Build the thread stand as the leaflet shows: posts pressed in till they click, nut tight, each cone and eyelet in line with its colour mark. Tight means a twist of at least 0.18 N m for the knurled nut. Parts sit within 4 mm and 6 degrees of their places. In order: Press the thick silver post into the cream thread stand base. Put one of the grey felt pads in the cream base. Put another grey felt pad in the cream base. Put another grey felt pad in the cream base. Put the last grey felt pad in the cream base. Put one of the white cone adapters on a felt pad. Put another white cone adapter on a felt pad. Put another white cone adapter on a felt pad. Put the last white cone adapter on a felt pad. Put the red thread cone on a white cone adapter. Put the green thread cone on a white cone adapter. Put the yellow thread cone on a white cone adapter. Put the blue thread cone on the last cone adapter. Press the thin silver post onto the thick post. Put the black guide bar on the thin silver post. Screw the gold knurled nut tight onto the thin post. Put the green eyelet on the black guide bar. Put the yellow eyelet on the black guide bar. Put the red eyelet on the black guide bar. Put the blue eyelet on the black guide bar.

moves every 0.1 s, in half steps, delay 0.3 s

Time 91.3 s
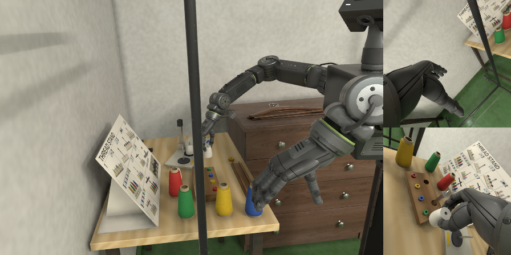C521 R504622515501600500422500437024t512519604i520556606m505556605r492536548l482535544e583554563 L535575348500600500600500490081t513510603i518411604m503410605r489410602l476412586e630535322

R421496552501514502500
R435502537501512502500
R456506523
R475506513
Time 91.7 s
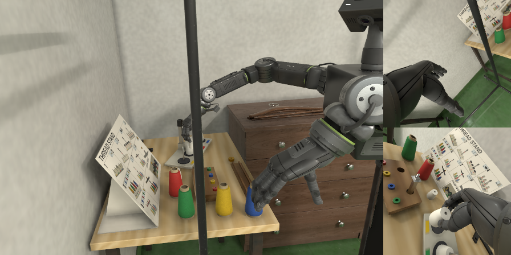C521 R489619529500600500416500446024t512519604i520556606m505556605r492536548l482535544e576557558 L535575348500600500600500490081t513510603i518411604m503410605r489410602l476412586e630535322

R487502506501502502500
hold
R500500500
hold
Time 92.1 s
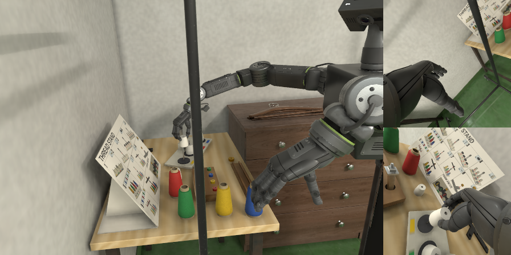C521 R481620533500600500414500449024t512519604i520556606m505556605r492536548l482535544e572559554 L535575348500600500600500490081t513510603i518411604m503410605r489410602l476412586e630535322

hold
hold
hold
R504500502494500502500
R504500505490500503500
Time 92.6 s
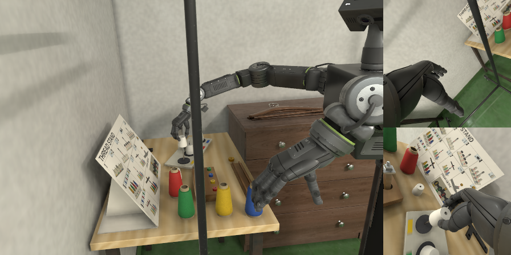C521 R481620533500600500414500450024t512519604i520556606m505556605r492536548l482535544e572559554 L535575348500600500600500490081t513510603i518411604m503410605r489410602l476412586e630535322

R504502505490500503500
R503502503
R503508500t503509499
R502516499
R502534499
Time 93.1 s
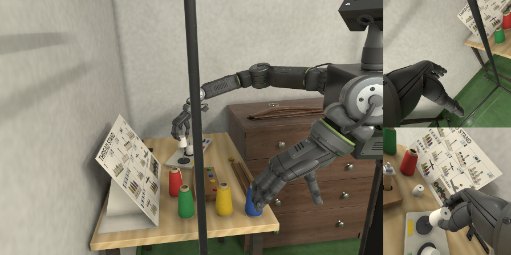C521 R481621533499600495414497450024t512519604i520556606m505556605r492536548l482535544e572561555 L535575348500600500600500490081t513510603i518411604m503411605r489410602l476412586e630535322

R503554500
R503570500t501509498m500500501
R501576502
R503564500
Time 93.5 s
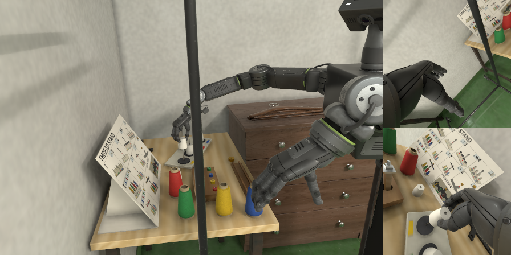C521 R481625533498600495414496450024t513519605i520556606m505556604r492536548l482535544e572564554 L535575348500600500600500490081t513510603i518411604m503410605r489410602l476412586e630535322

R503548500e491524486
R503526500
R503512500
hold
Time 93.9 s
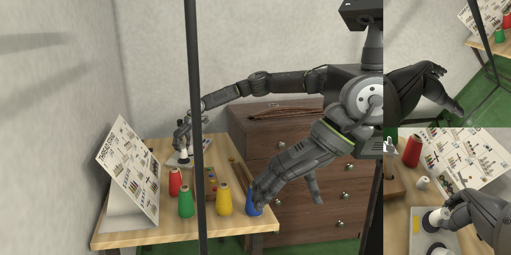C521 R481637533499600495414496450025t513519605i520556606m505557606r492536548l482535544e571571552 L535575348501600500600500490081t513510603i518411604m503410605r489410602l476412586e630535322

hold
hold
Rt501504499i499496499
Rt500501500i500500501
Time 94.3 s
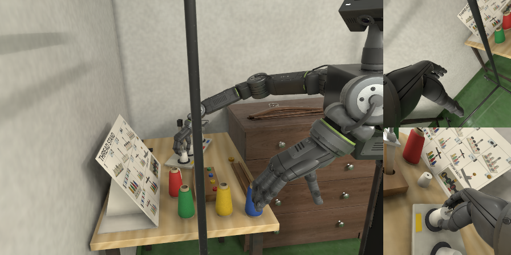C521 R481639533498600495414496450026t513519605i520557607m505557606r492536548l482535544e570571551 L535575348500600500600500490081t513510603i518411604m503411605r489410602l476412586e630535322

Rt500499500i500501500m500501500
Rt500498500i500502500m500502500
Rt500498500i500502499m500503500
R502498499t500497500i500503500m500504500
R502492499t500494500i500508499m500508500r500499502l500499502
R503484497t500496500m500506500r500498503l500499503
R507474489r500498503l500500503
R509464477i500501500r500498503l500500502
